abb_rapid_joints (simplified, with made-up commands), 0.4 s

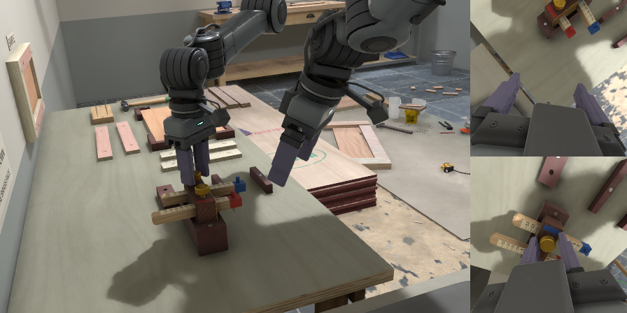R joints 0 1 -45 86 -3 -86 100, 309 31 118, 0 0 -100, -78 -63 0, 34. L joints 22 72 -98 131 2 -44 48, 184 213 191, 25 -25 -93, -71 -71 0, 94. Torso joints 700. Base. Camera 444 822 482, -25 -89 -38, -96 29 -6
T_ROB_R: MoveAbsJ [-0.2,0.5,-45.4,86.4,-3.4,-85.9,99.9], v10, fine, tool0;
T_ROB_R: g_MoveTo 34.4;
T_ROB_L: MoveAbsJ [22.2,71.7,-98.1,130.6,1.7,-44.1,47.9], v10, fine, tool0;
T_ROB_L: g_MoveTo 94.0;
Set_torso [699.8];
Set_base [0.0,0.0,0.0];

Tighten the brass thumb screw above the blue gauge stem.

T_ROB_R: MoveAbsJ [1.5,0.9,-43.4,85.4,-22.0,-85.5,75.6], v20, fine, tool0;
Set_base [-0.1,0.0,0.0];
